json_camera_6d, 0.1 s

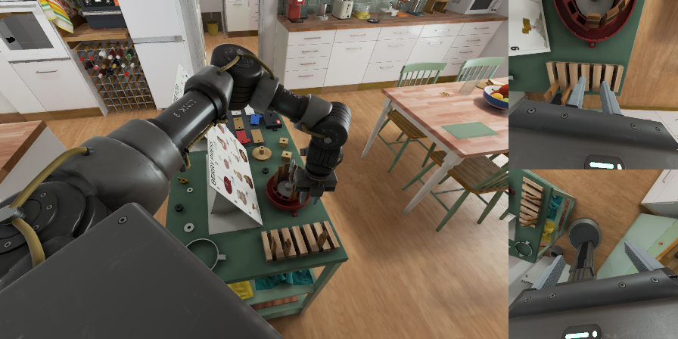R 338 168 174, 0 69 73, 78 45 -43, 110. L 171 97 690, 0 68 73, 100 0 0, 28. Base. Head 38 46. Camera 736, 0 -69 -72
{"right": {"position": [0.338, 0.168, 0.174], "rotation": [0.622, -0.567, 0.539, 0.783, 0.452, -0.428], "gripper": 0.110}, "left": {"position": [0.171, 0.097, 0.690], "rotation": [-0.004, -0.730, 0.683, 1.000, -0.004, 0.002], "gripper": 0.028}, "base": [0.000, 0.000, 0.000], "head": [0.670, 0.811]}

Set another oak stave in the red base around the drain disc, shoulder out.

{"right": {"position": [0.338, 0.168, 0.174], "rotation": [0.622, -0.568, 0.539, 0.783, 0.452, -0.427], "gripper": 0.110}, "left": {"position": [0.201, 0.132, 0.658], "rotation": [-0.109, -0.720, 0.686, 0.994, -0.079, 0.075], "gripper": 0.028}, "base": [0.000, 0.000, 0.000], "head": [0.669, 0.811]}
